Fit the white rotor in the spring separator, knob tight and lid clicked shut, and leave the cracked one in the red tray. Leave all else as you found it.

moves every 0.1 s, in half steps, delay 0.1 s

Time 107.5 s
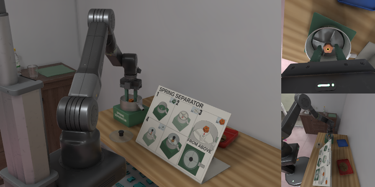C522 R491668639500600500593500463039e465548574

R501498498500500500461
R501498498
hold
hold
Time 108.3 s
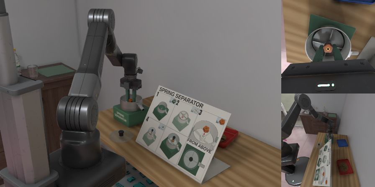C522 R491668639500600500576500435027e465548574

R501498496499612502500
R501498496499614502500
R501498496500614500500
R501498496500612500500
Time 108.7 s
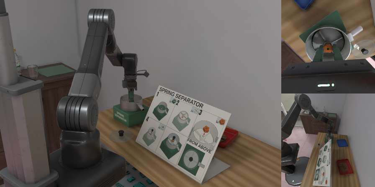C522 R491668639500600500503500400027e465548574

R501498496502612501500
R501498496502614501500
R502498494500614500500
R502498494500612500500
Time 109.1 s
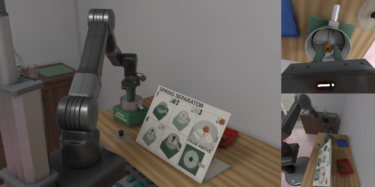C522 R491668639500600500428500431027e465548574

R502498494500612500500
R502498494500612500500
R502498494500612500500
R500498494500614500500
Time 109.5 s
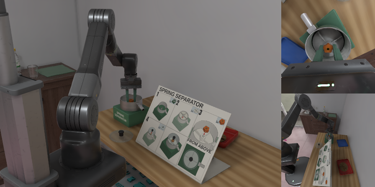C522 R491668639500600500400500506027e465548574

R500498494500614500500
R500498494500612500500
R500498494499612502500
R500498494499614502500
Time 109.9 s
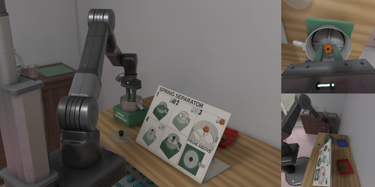C522 R491668639500600500438500578027e465548574

R499498496500614500500
R499498496502612501500
R499498496502612501500
R499498496502612501500
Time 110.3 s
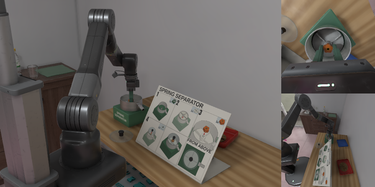C522 R491668639500600500516500599027e465548574

R499498496501612503500
R499498496502614501500
R499498496500614500500
R499498496500612500500
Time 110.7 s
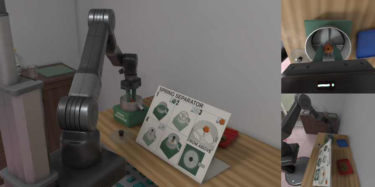C522 R491668639500600500584500554027e465548574

R501498496500604500500
R501498496500566500500
R501498496500524500500
R501498496500504500500
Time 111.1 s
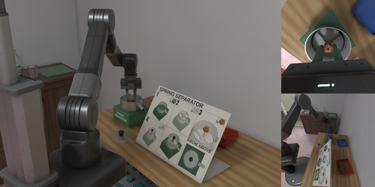C522 R491668639500600500600500507027e465548574

hold
R501498496500500500512
hold
hold
hold
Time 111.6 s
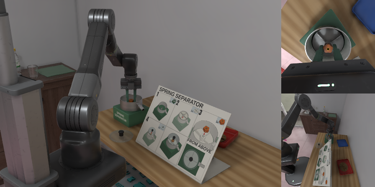C522 R491668639500600500600500506039e465548574

R499498497500492500500
R498498499500454500500
R501498498500412500500
R501498498500392500500
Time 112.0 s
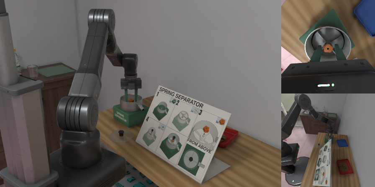C522 R491668639500600500596500529039e465548574

R501498498502388501500
R499498497502388501500
R501498496500388500500
R501498498501388498500
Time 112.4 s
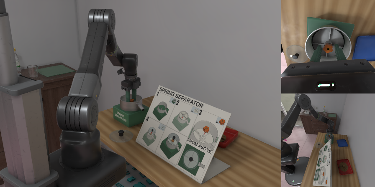C522 R491668639499600500543500590039e465548574

R501498498501388498500
R499498497500388500500
R499498496500388500500
R501498496500388500500
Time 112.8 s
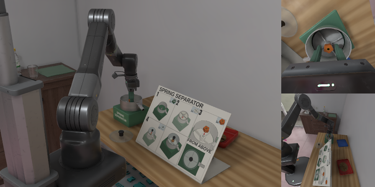C522 R491668639500600500462500592039e465548574

R501498498500388500500
R501498498500388500500
R501498498501388498500
R501498498501388498500
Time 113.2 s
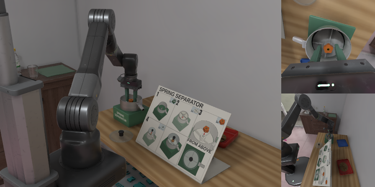C522 R491668639499600500406499534039e465548574

R499498497500388500500
R501498496500388500500
R501498496501388498500
R501498498501388498500
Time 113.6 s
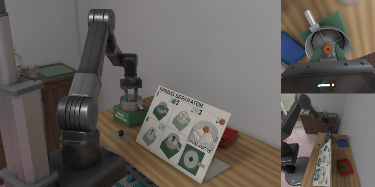C522 R491668639500600500412500453039e465548574

R499498497500388500500
R501498498500388500500
R501498498500390500500
R501498498501390498500
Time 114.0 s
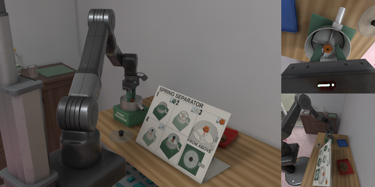C522 R491668639500600500475500403039e465548574

R499498497501388498500
R499498496500388500500
R501498496500388500500
R501498498500388500500
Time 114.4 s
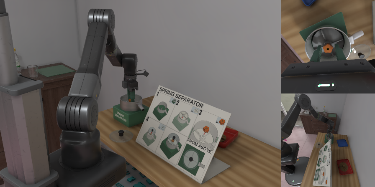C522 R491668639500600500555500416039e465548574

R501498498500396500500
R501498498500434500500
hold
R499498497502496501500
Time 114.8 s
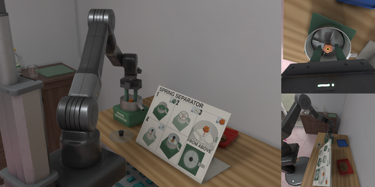C522 R491668639500600500593500462039e465548574

R499498497502500501461
hold
hold
hold
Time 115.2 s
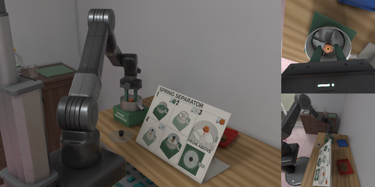C522 R491668639500600500593500463028e465548574

R501498496500508500500
R501498496500546500500
R501498496500586500500
R501498496500606500500
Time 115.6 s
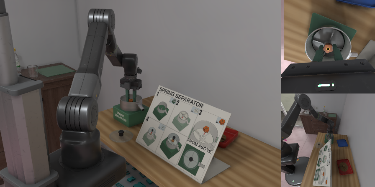C522 R491668639500600500582500442028e465548574

R501498496500610500500
R501498496500610500500
R501498496499610502500
R501498496499610502500
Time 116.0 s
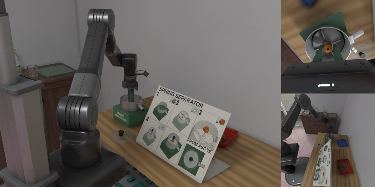C522 R491668639500600500515500401028e465548574

R501498496500610500500
R501498496500610500500
R502498494500612500500
R502498494500612500500
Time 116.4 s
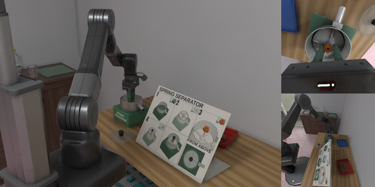C522 R491668639500600500438500421028e465548574

R499498496500604500500
R499498497502566501500
R501498498502528501500
hold
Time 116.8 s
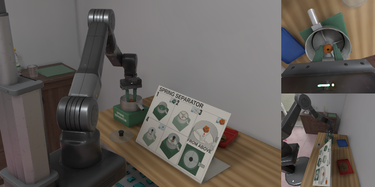C522 R491668639500600500405500469028e465548574

hold
R501498498500504500515
hold
R501498498500502500500
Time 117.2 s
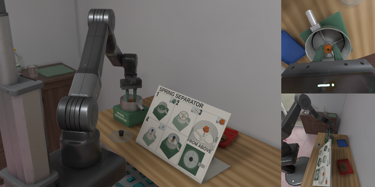C522 R491668639500600500405500470031e465548574

hold
hold
hold
R499468497
R498438493501496498500
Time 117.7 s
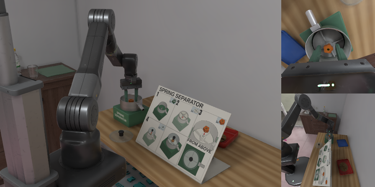C522 R491668639500600500404500471043e465547573

R492428474507478492500
R486438450512458483500
R479460433512446477500
R477484426512444472515
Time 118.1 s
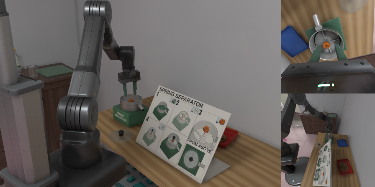C522 R489654632508599507413510452043e459534560

R478498424508444471500
R477498426506446470500
R479500433504450470500
R480504438503452469500
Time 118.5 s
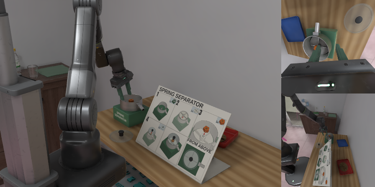C522 R484653617524595519444530423058e453525550

R482508445502458471500
R483510452501462475500
R484512454498464476500
R484514454497464473500
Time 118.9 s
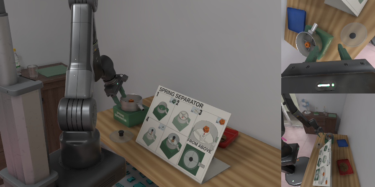C522 R481655606536589529477538411058e454523546

R483520452496462469500
R481524451495460466500
R480532448492458463500
R479538446491456459500
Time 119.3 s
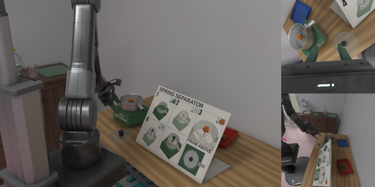C522 R477660595547580537512536407058e455527551

R475544446490456456500
R478548450488458455500
R487552464488466457500
R501554479487472464500
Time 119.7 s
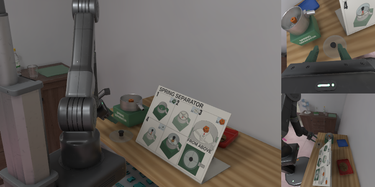C522 R472670584558566548549518415058e448544572

R510550495490478469500
R514540503492484476500
R509522503
R504506499499498496500
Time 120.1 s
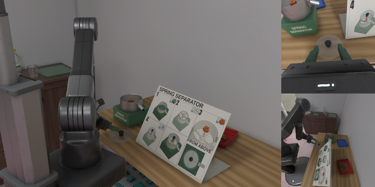C522 R474679584563557552564500423058e447561584

hold
hold
hold
hold
R502498501
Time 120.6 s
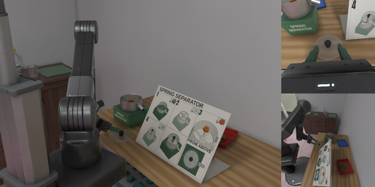C522 R474680584563557552564500423058e447562584

hold
hold
R503502499
R510514508
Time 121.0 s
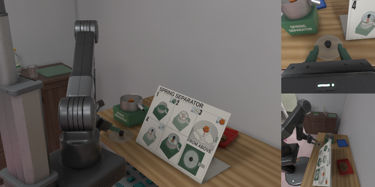C522 R474680584563557552564500423058e447562584

R519526517
R523528519
R521526514
R517524512
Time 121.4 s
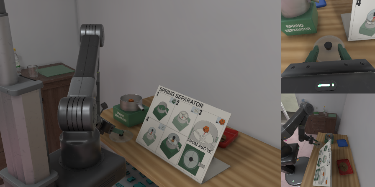C522 R478686588564557552563500423058e454567587

R517522512
R517520510
R514518509
R507510505
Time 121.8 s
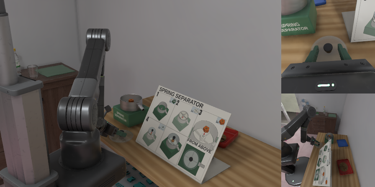C522 R482690591564557552564500423058e459572589

R503502499
hold
R501498498500500500460
R501498498500500500460
R499500497500500500460
hold
